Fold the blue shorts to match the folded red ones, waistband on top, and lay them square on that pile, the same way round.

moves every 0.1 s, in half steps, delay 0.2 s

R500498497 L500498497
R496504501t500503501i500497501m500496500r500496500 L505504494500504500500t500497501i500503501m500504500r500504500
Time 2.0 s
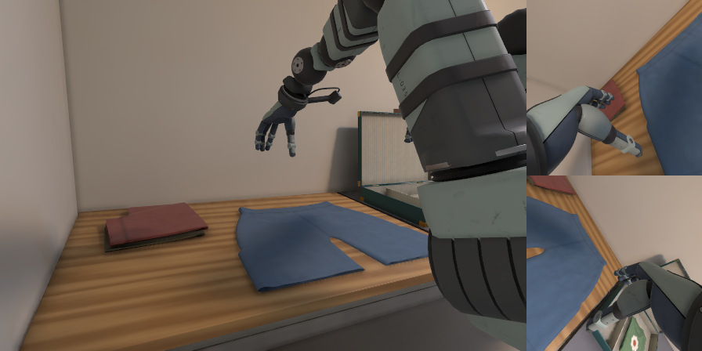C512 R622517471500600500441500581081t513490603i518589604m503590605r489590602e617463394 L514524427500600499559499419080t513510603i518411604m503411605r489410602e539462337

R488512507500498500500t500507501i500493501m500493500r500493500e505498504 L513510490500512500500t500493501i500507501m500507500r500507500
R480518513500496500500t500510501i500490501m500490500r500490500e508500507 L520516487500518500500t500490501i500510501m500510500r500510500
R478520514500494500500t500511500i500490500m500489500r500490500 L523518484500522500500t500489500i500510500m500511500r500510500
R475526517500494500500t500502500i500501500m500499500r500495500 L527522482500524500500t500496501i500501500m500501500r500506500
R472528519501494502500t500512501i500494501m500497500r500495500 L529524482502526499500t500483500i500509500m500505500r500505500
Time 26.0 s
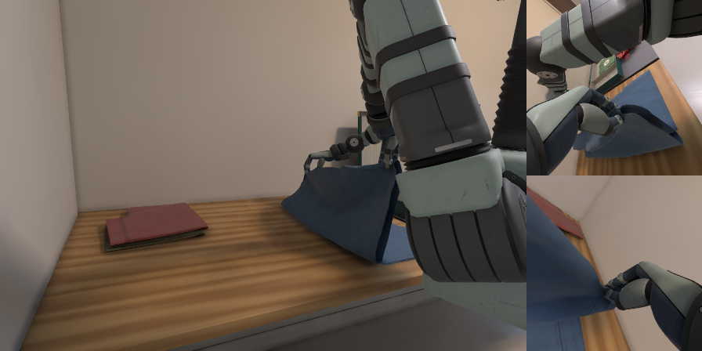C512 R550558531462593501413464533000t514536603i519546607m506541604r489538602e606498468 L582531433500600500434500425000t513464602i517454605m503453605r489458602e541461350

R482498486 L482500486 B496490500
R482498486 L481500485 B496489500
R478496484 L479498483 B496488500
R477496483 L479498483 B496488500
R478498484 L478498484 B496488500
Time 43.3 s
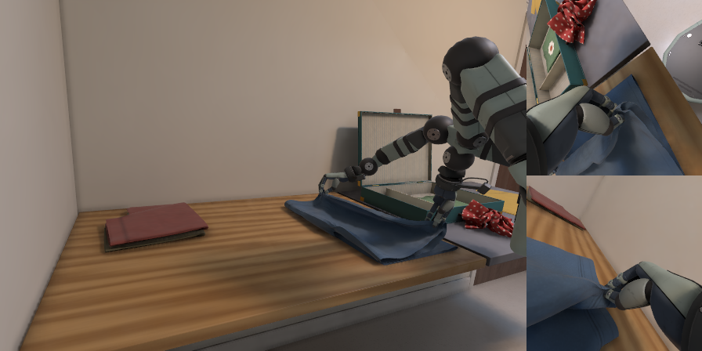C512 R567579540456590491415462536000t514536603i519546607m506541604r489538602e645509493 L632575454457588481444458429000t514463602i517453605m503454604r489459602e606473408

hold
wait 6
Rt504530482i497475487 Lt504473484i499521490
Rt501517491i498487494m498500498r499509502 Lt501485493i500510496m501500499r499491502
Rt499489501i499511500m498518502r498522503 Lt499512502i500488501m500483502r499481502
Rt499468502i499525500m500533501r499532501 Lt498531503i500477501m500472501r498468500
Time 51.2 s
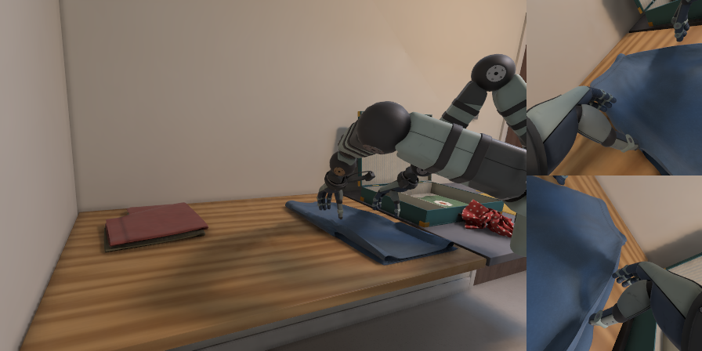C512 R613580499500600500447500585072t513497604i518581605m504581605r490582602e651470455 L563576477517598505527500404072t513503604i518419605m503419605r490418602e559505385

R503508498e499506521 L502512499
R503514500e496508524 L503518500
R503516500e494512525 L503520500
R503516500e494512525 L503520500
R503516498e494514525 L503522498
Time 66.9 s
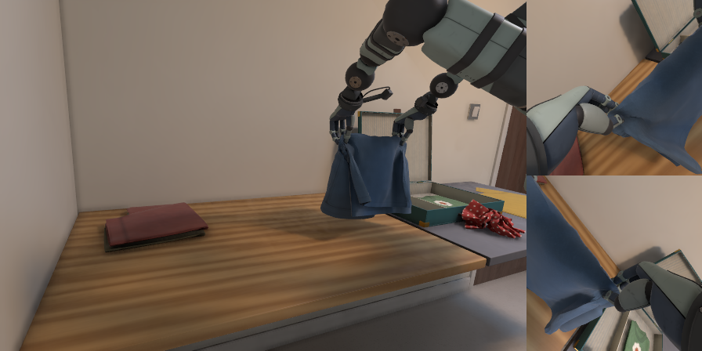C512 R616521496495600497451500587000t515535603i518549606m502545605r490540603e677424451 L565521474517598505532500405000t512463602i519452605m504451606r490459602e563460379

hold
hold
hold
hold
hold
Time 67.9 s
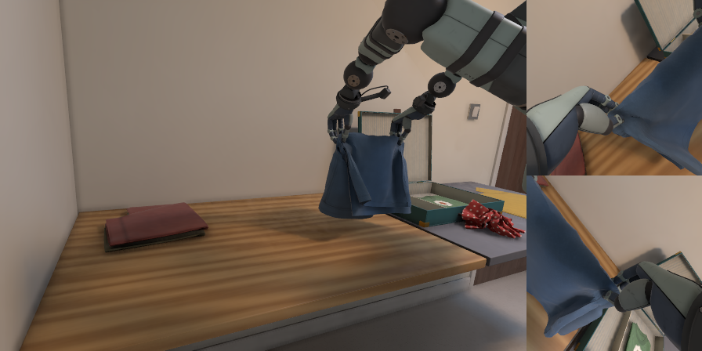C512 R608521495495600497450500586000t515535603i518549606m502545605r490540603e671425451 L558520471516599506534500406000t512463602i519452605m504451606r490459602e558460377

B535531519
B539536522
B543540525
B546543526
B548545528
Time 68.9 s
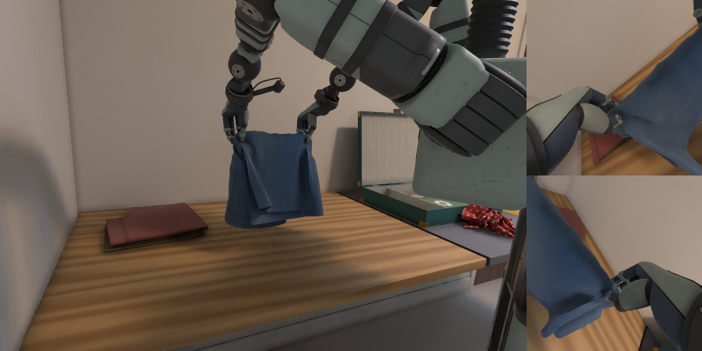C512 R527521475496600496435500576000t515535603i518549606m502545605r490540603e596424443 L482521443515598508551500414000t512463602i519452605m504451606r490459602e499460350

B545541526
B541538524
Ri497475488 B537534521
B532530518
Rt503531482 B527524515
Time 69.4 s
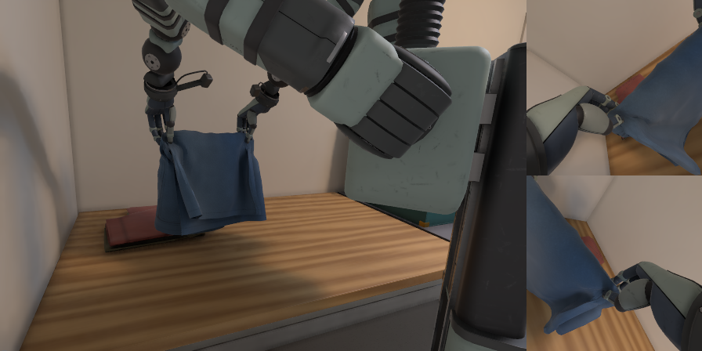C512 R487521459497600496428500569000t515535603i518549606m502545605r490540603e560424434 L445521423515598510559500419000t512463602i519452605m504451606r490459602e471460331

Rm502490495r500499500 B521519512
B514513509
Ri497474487m503489495 B508507505
Rt502532481r500499500
hold
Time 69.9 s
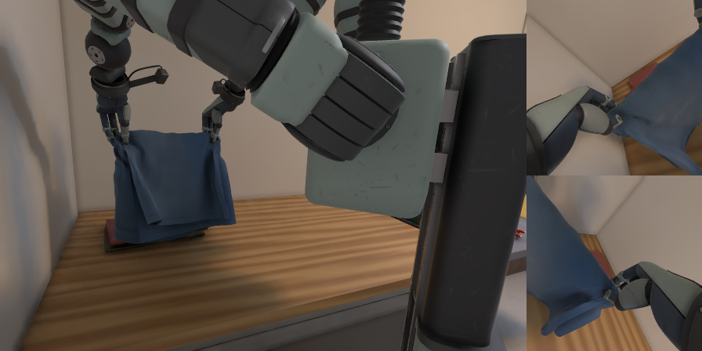C512 R471521451497600496425500566000t516535603i519549607m503544605r490539603e544424429 L430521413514598511562500422000t512463602i519452605m504451606r490459602e460460323

hold
Rt501532480
hold
hold
hold
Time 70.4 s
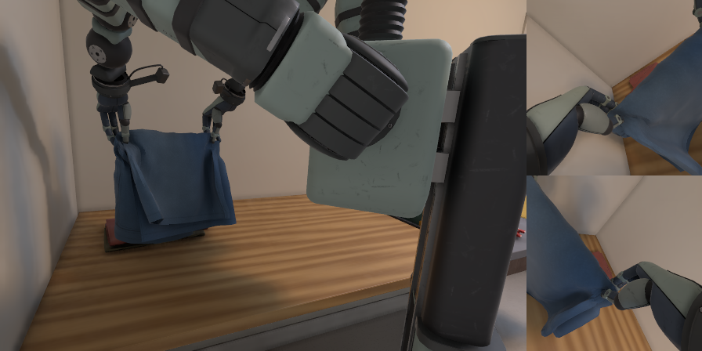C512 R471521451497600496425500566000t517534603i519548607m507545605r490539603e544425429 L431521413514598511562500422000t512463602i519452605m504451606r490459602e460460323

hold
hold
hold
hold
L502500499
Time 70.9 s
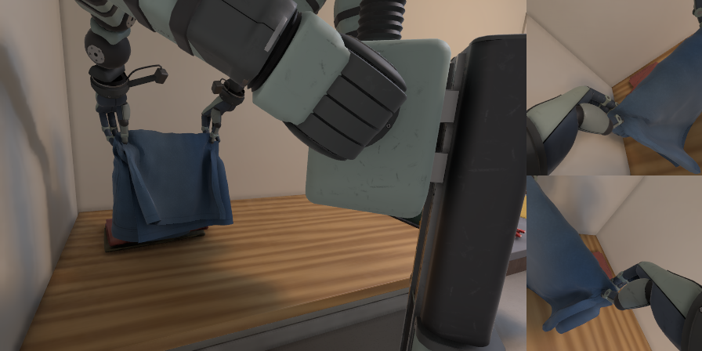C512 R471521451497600496425500566000t517534603i519548607m507545605r490539603e544424429 L431521413514598511562500422000t512463602i519452605m504451606r490459602e460460323

hold
hold
hold
hold
hold
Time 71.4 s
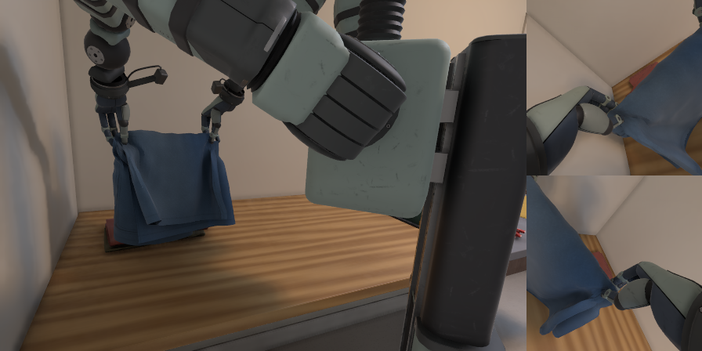C512 R471521451497600496425500566000t517534603i519548607m507545605r490539603e544424429 L431521413514598511562500422000t512463602i519452605m504451606r490459602e460460323

hold
hold
hold
hold
hold
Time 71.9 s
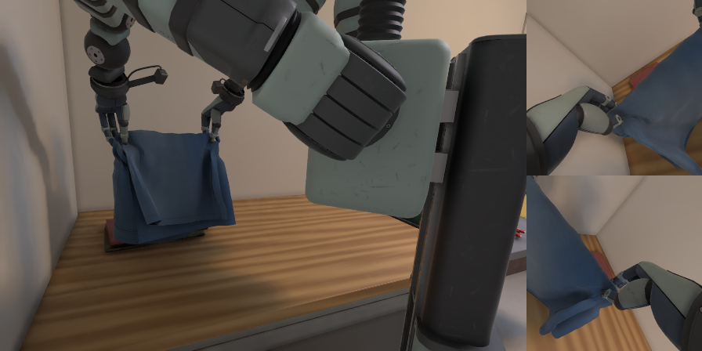C512 R471521451497600496425500566000t517534603i519548607m507545605r490539603e544424429 L431521413514598511562500422000t512463602i519452605m504451606r490459602e460460323

hold
hold
hold
hold
hold
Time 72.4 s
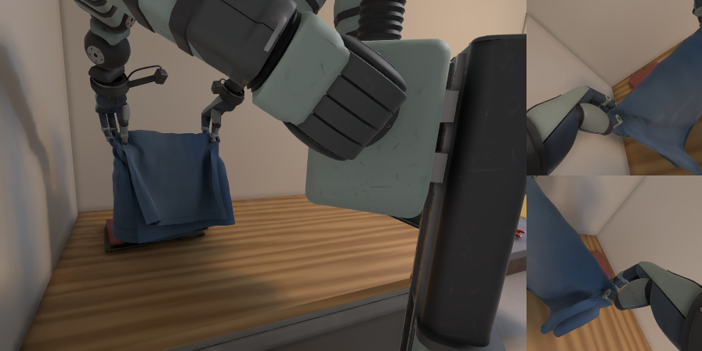C512 R471521451497600496425500566000t517534603i519548607m507545605r490539603e544424429 L431521413514598511562500422000t512463602i519452605m504451606r490459602e460460323

hold
hold
hold
hold
hold
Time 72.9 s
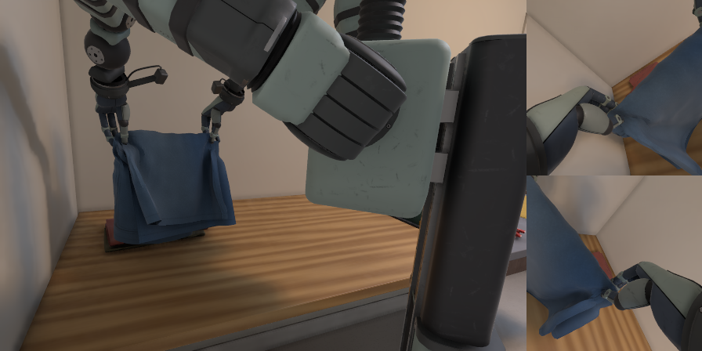C512 R471521451497600496425500566000t517534603i519548607m507545605r490539603e544424429 L431521413514598511562500422000t512463602i519452605m504451606r490459602e460460323

hold
hold
R495498506501496502500 L501496502501496502500
R488498514502492503500 L498496501503492500500
R483498518502490506500 L498498501503490500500
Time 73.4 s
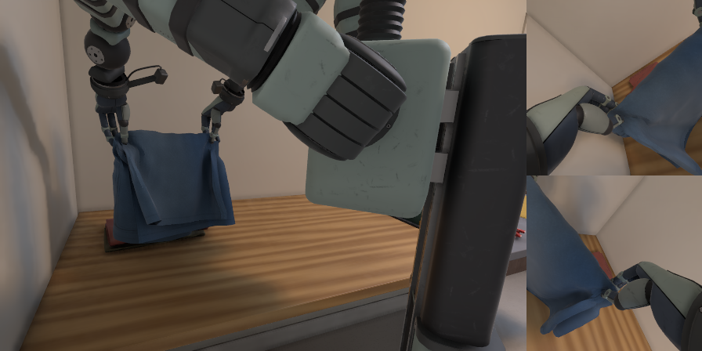C512 R470521452496600496424499565000t517534603i519548607m507545605r490539603e543425430 L431521413513598512564500423000t512463602i519452605m504451606r490459602e460460323

R480498520502490506500 L500498503503488500500
R479498521505488506500 L500498503504486502500
R477498523503488508500 L500498503504486502500
R476498524503486508500 L498496504506486501500
R474498525503486508500 L498496504506484501500
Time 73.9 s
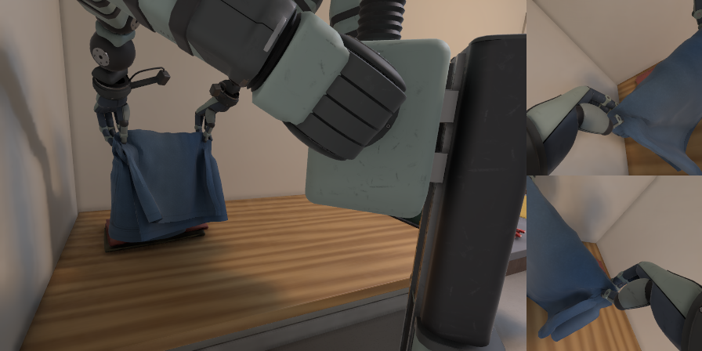C512 R464521457491600498418494557000t518535603i519548607m507544605r490539603e541426436 L429521414511598516572503430000t512463602i519452605m504451606r490458602e460460323

R471496525505484509500 L498498504504484502500
R470496526505484509500 L499498506504484502500
R470498526506484508500 L499498508506482501500
R467498526505484509500 L499498508507482502500
R464496525505482509500 L499498508507480502500
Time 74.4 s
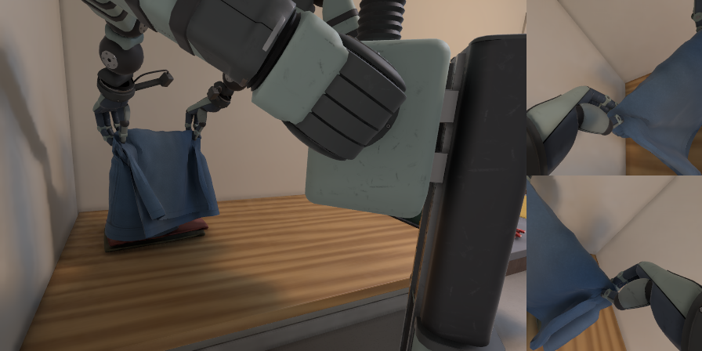C512 R455521465484599501411486544000t518535603i519549607m507544605r490539603e537429445 L428521416507597522582507443000t511463602i519452606m504451606r490459602e460460325

R462496526505482509500 L499498508506480501500
R462498526506482511500 L500498510506480501500
R462498526506480511500 L501496512507480502500
R461496525506480511500 L501496512507480502500
R461496525506482511500 L501498512506480501500
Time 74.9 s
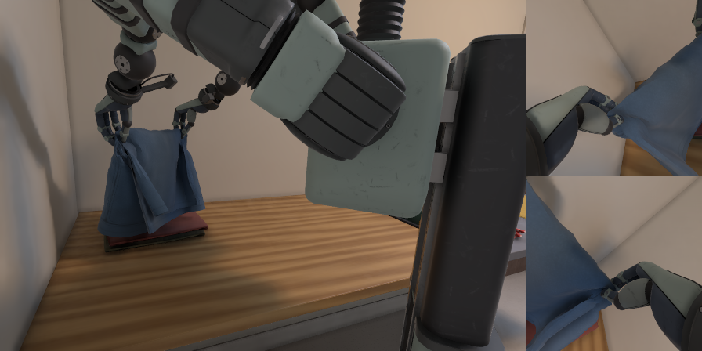C512 R443521473475597502406475525000t518535603i518549607m507544605r490539603e533435455 L427520420500596529592512461000t511462602i519452606m504451606r490458602e460459330

R460498523505482509500 L503498513506480501500
R461498522505482509500 L501498514507480502500
R461496522506482511500 L501498514507480502500
R460496521506482511500 L501498514507480502500
R461496518506482511500 L502496516506480501500
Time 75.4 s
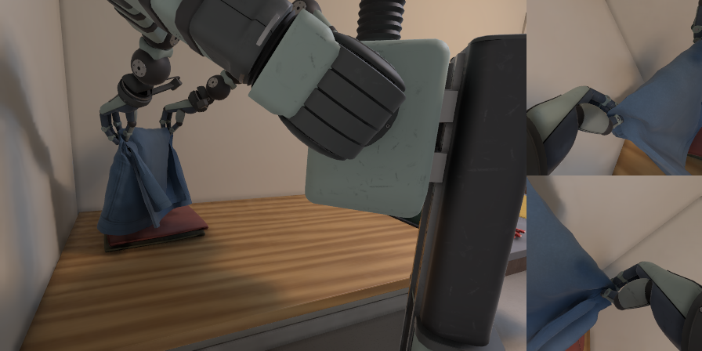C512 R431521480466594502406466507000t519535603i518549607m507544605r490539603e528443464 L426521424493594534597515480000t511462602i519452606m504451606r490458602e462458339

R461496518506480511500 L502496516506480501500e506508544
R462498516505482509500 L502498516505480504500
R464498515505484509500 L502500516507482502500
R465496514505484509500 L501498517506482501500
R466496511506484508500 L502498516506482501500i497522489
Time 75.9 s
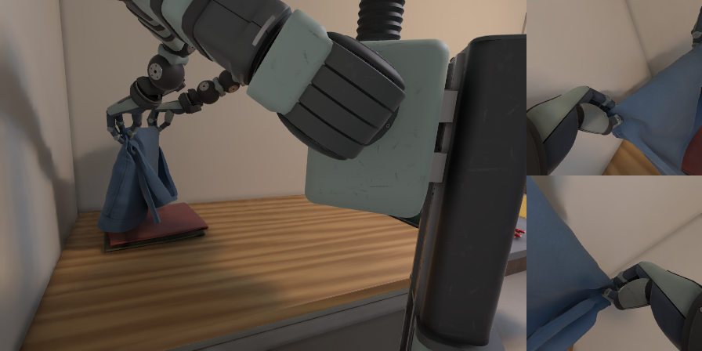C512 R420521485459591500409459491000t519535603i518549607m507544605r490539603e521453470 L426520429485592536599517498000t511462602i519452606m504451606r490459602e464458350

R467496510505484509500 L502498516504482502500
R469496509505484509500 L501496514504484502500e519502541
R472498509503486508500 L501498514506486501500e521498537
R473498508503488508500 L501496514506486501500t507471482r500501500e521500537
R475496507505488506500 L500496513504486502500e521504537
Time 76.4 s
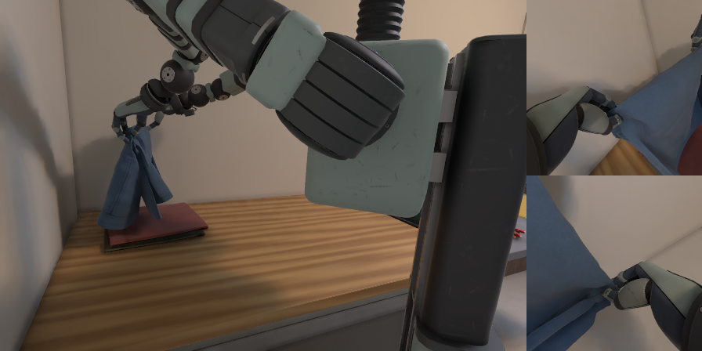C512 R410520488452588496415453475000t519535603i518549607m507544605r490539603e515466474 L426520435478590538597517515000t511462602i519453606m504451606r490459602e469459360

R476496506505488506500t499531481 L501498512504488502500m500514493e521504534
R481498505502490506500 L503498510504490502500e520504530
R485498504502492506500 L502496509504490502500e517504525
Li497523489e509504515
R502496496 Lm503512494
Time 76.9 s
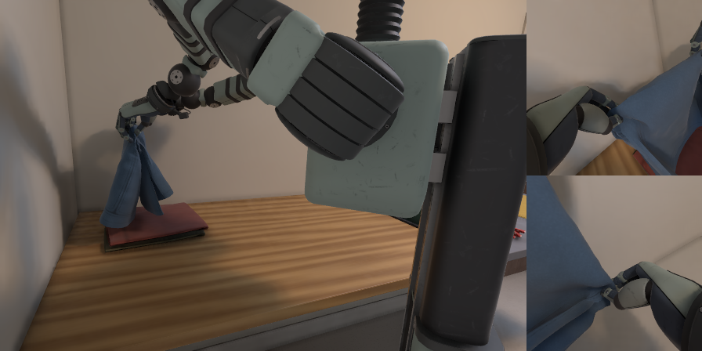C512 R404520491449586494420450466000t520535603i518549607m507544605r490539603e510481475 L425520439473589538595518526000t511462602i519453606m501452606r490459602e475459369

hold
Lt507471482i497523488m503513494
hold
Lr500501500
hold
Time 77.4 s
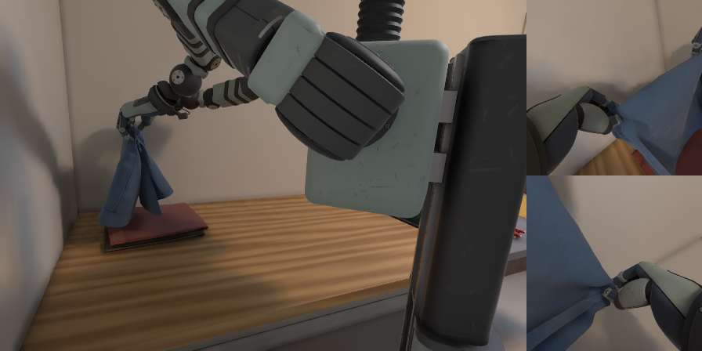C512 R404520491448585494421450466000t520536603i518549607m507544605r490539603e509482475 L425520439473588538595518526000t511462602i519453606m502452606r490459602e475459369

R507496492
hold
hold
hold
hold
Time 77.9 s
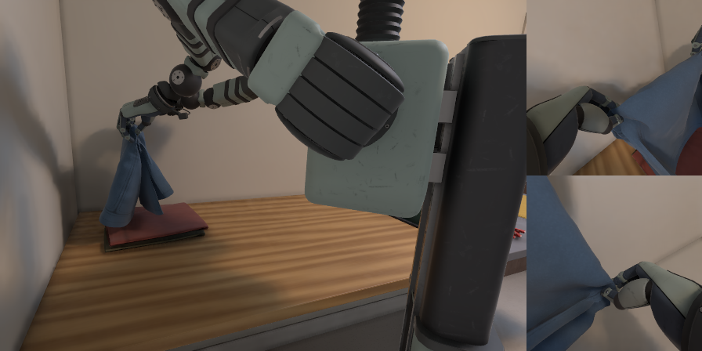C512 R404520490448585494421450466000t520536603i518549607m507544605r490539603e510480475 L425520439473588538595518526000t511462602i519453606m502452606r490460602e475459369

hold
hold
hold
hold
hold
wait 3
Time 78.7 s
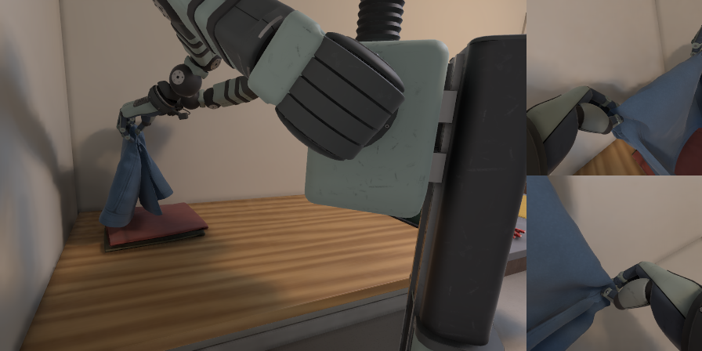C512 R404520490448585494421450466000t520536603i518549607m507544605r490539603e510480475 L425520439473588538595518526000t511462602i519453606m502452606r490460602e475459369

hold
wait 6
B504504500
B513513500
B523524499
B531532499
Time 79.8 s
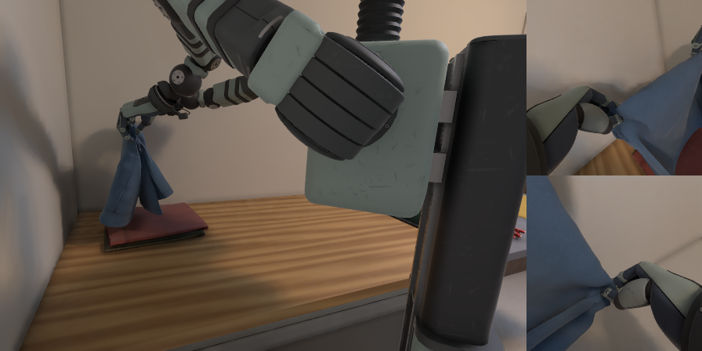C512 R403520490448585494421449466000t520536603i518549607m507544605r490539603e507481474 L425520439473588538595518526000t511462602i519453606m502452606r490460602e472459368

B534535500
B531532500
B522523499
B510510499
hold
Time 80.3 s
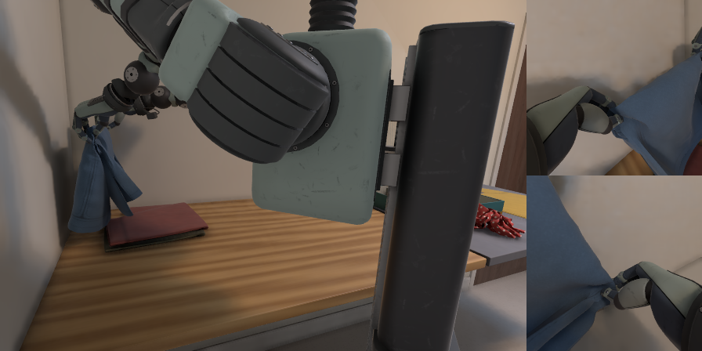C512 R379521479449586495420450465000t520536603i518549607m507544605r490539603e486480465 L400521428474589538595517526000t511462602i519453606m502452606r490460602e451459359

hold
hold
hold
hold
R498500491502500499500
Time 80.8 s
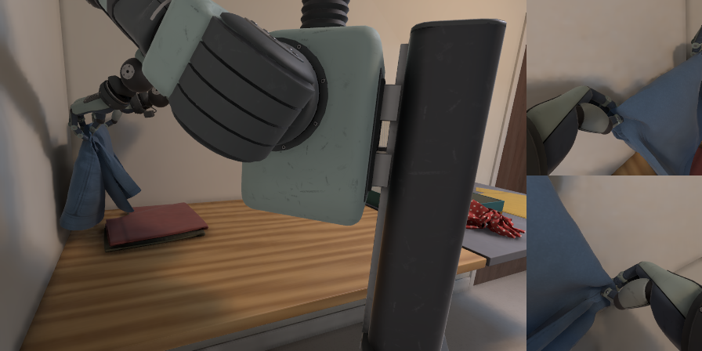C512 R382520481448585494421449466000t520536603i518549607m507544605r490539603e486481465 L403520429473588538595518526000t511462602i519453606m502452606r490460602e451459359

hold
hold
hold
hold
hold
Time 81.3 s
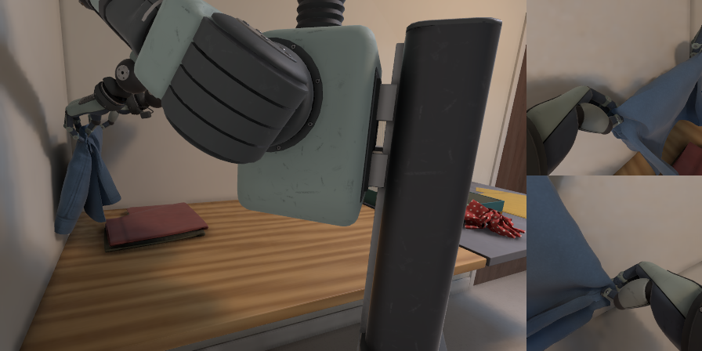C512 R380520480448586495421450466000t520536603i518549607m507544605r490539603e486480465 L401520429473588538595518526000t511462602i519453606m502452606r490460602e451459359

hold
hold
hold
hold
L502498496
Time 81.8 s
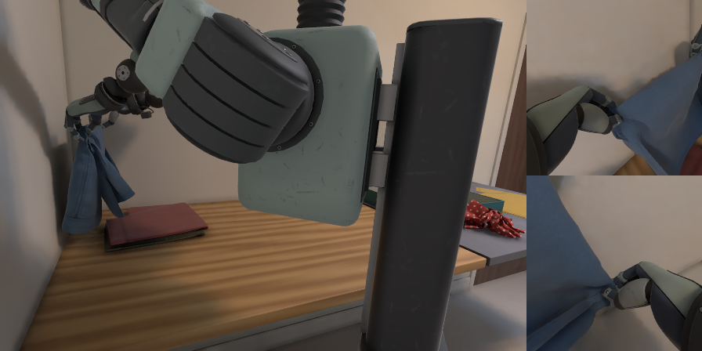C512 R380520480449586495420450466000t520536603i518549607m507544605r490539603e486480465 L401520429473589538595518526000t511462602i519453606m502452606r490460602e451459359

hold
hold
hold
hold
hold
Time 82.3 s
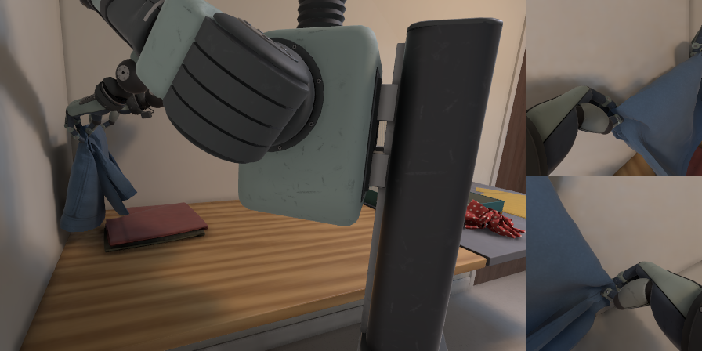C512 R380520480449586495420450466000t520536603i518549607m507544605r490539603e486480465 L401520429473588538595518526000t511462602i519453606m502452606r490460602e451459359

hold
hold
hold
hold
hold
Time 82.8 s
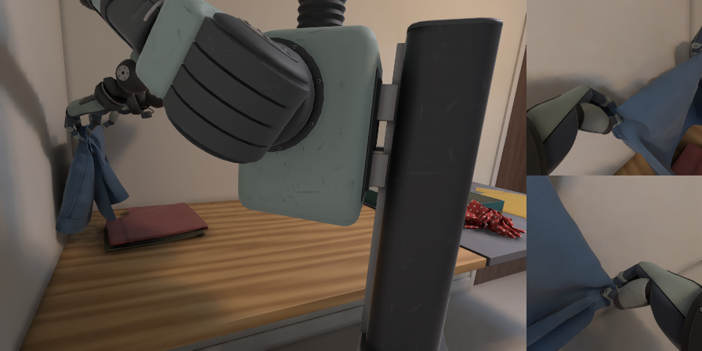C512 R380520480449586495420450466000t520536603i518549607m507544605r490539603e486480465 L401520429473588538595518526000t511462602i519453606m502452606r490460602e451459359

hold
hold
hold
hold
hold
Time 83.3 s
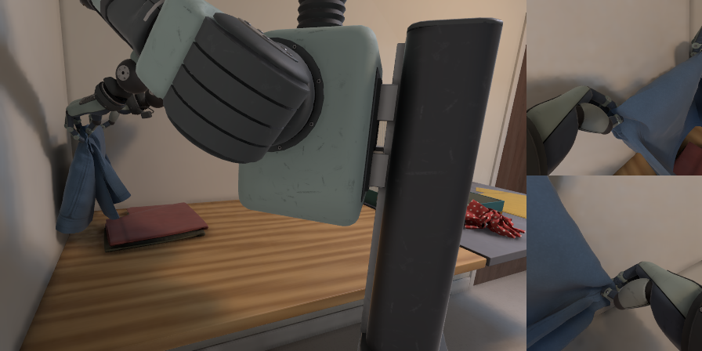C512 R380520480449586495420450466000t520536603i518549607m507544605r490539603e486480465 L401520429473588538595518526000t511462602i519453606m502452606r490460602e451459359

hold
hold
hold
hold
hold
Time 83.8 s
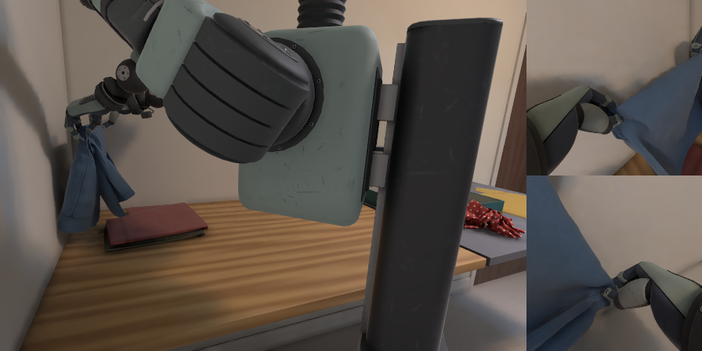C512 R380520480449586495420450466000t520536603i518549607m507544605r490539603e486480465 L401520429473588538595518526000t511462602i519453606m502452606r490460602e451459359

hold
hold
hold
hold
hold
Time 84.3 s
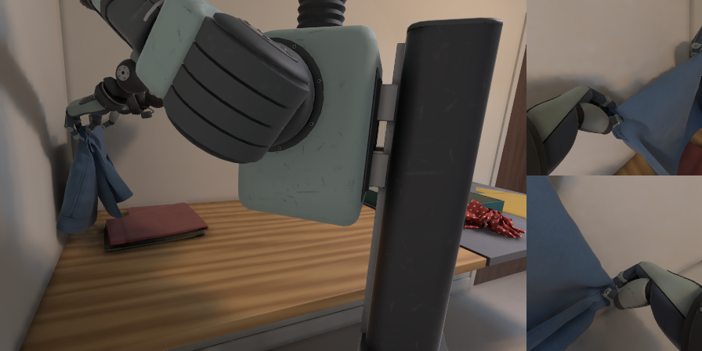C512 R380520480449586495420450466000t520536603i518549607m507544605r490539603e486480465 L401520429473588538595518526000t511462602i519453606m502452606r490460602e451459359

hold
hold
hold
hold
hold
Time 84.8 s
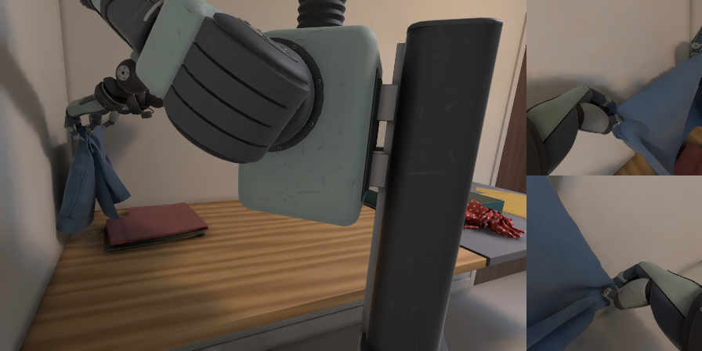C512 R380520480449586495420450466000t520536603i518549607m507544605r490539603e486480465 L401520429473588538595518526000t511462602i519453606m502452606r490460602e451459359

hold
hold
hold
hold
hold
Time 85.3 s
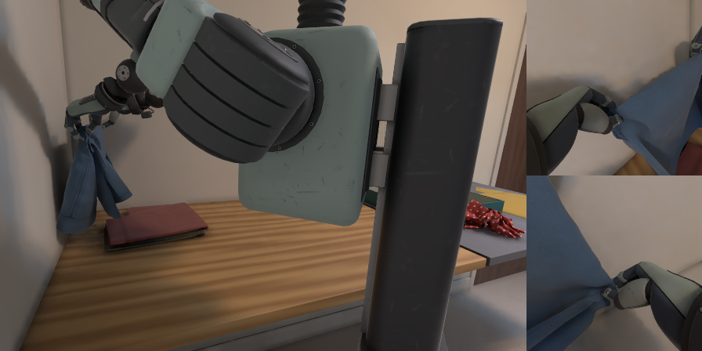C512 R380520480449586495420450466000t520536603i518549607m507544605r490539603e486480465 L401520429473588538595518526000t511462602i519453606m502452606r490460602e451459359

R504504495 L503504498
R505512496 L503512498502500499500
R505520496 L503520498
R506522498500500503500 L503522498502500499500
R506524498 L506526498500500497500
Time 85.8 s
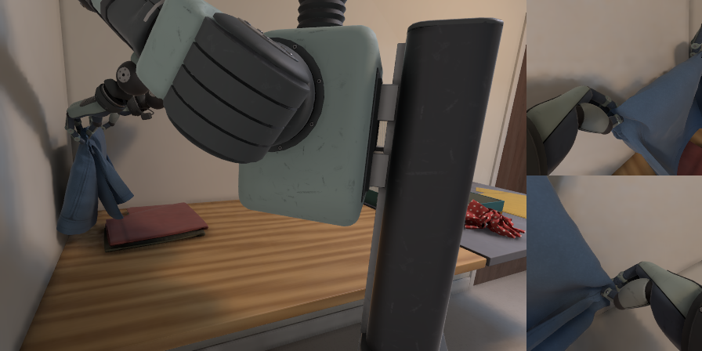C512 R380523480449586495420450466000t520536603i518549607m507544605r490539603e485482465 L401523429474588538595517526000t511462602i519453606m502452606r490460602e450460359

R509526498500498503500 L507528500500500497500
R509528498 L510528500502500496500
R509528498 L511530501
R510530497500500503500 L511530501503500498500
R512530499 L512530503
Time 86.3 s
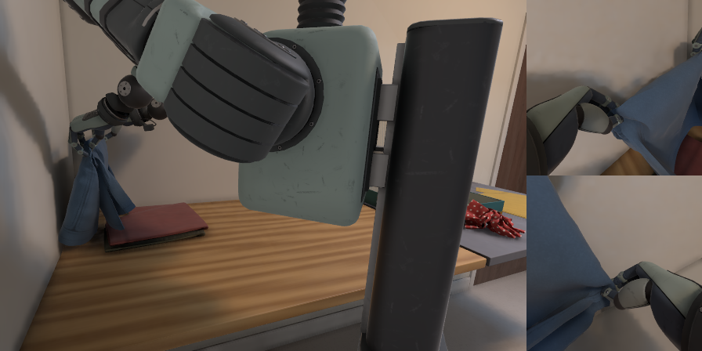C512 R381531481447585494422449465000t520536603i518549607m507544605r490539603e485487466 L403531430476589539595514526000t511462602i519453606m502452606r490460602e449464361

R512530499500498503500 L512532503502500496500
R511530501 L512530503
R511530501501500502500 L514530502t507470481
R513528500501500502500 L514528502503502498500
R512524499 L514526502
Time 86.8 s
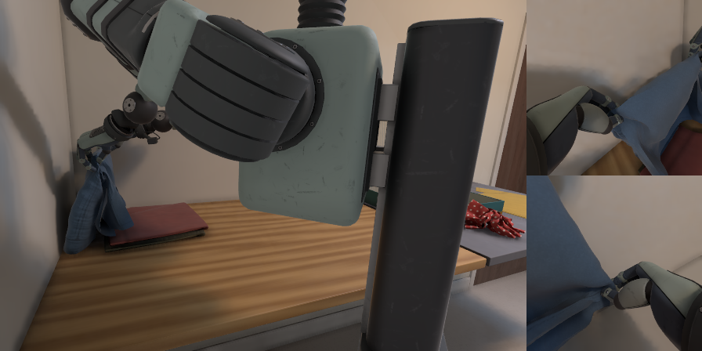C512 R383540482445583493423447465000t520536603i518549607m507544605r490539603e486494467 L406540432478589540596512526000t511462602i519453606m502452606r490460602e448469364

R512522499500500503500 L511522501502500496500
R510518497 L511518501
R509514498 L511516501
R508506497 L507508500
hold
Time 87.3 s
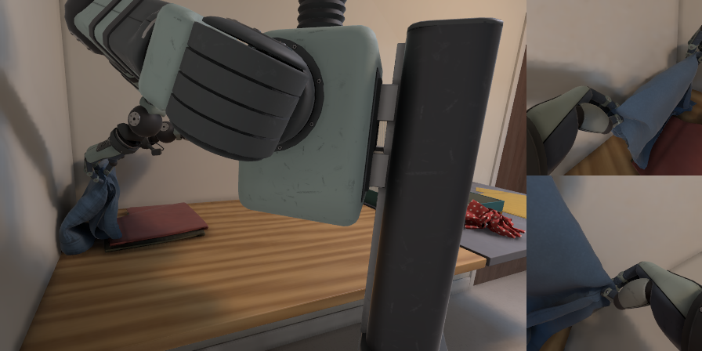C512 R385546483444583493424446465000t520536603i518549607m507544605r490539603e487499468 L409546433481589542596509526000t511462602i519453606m502452606r490460602e448472365

hold
hold
L502498496
hold
R504496495 L502498496
R502496493 L501498494
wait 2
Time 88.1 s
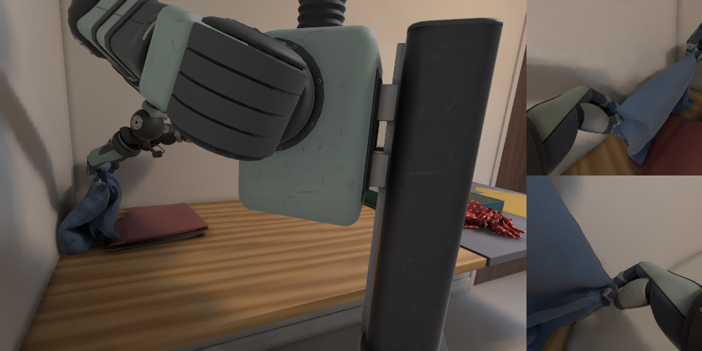C512 R385547483444583493424446465000t520536603i518549607m507544605r490539603e487499468 L409547433480589542596509526000t511462602i519453606m502452606r490460602e448473365

hold
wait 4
B496496501
B488486503
B477474505
B469465507
